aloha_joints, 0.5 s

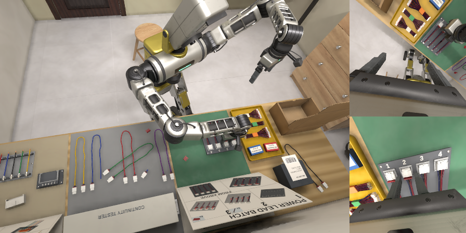R joints 91 7 -94 74 92 -86 92, 479 19 32, 0 0 -100, -42 -91 0, 34. L joints -26 136 57 99 -46 100 -134, 367 226 305, 0 0 -100, 0 -100 0, 110. Torso joints 302. Base. Camera 544 -455 914, -33 34 -88, 61 79 8
[-0.462, 2.371, 0.994, 1.732, -0.811, 1.744, -2.343, 1.00, 1.593, 0.120, -1.647, 1.294, 1.608, -1.505, 1.609, 0.31, 0.302, 0.000, 0.000, 0.000]

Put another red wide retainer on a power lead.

[-0.462, 2.372, 0.994, 1.732, -0.811, 1.743, -2.343, 1.00, 1.616, 0.131, -1.626, 1.301, 1.626, -1.534, 1.596, 0.31, 0.302, 0.000, 0.000, 0.000]
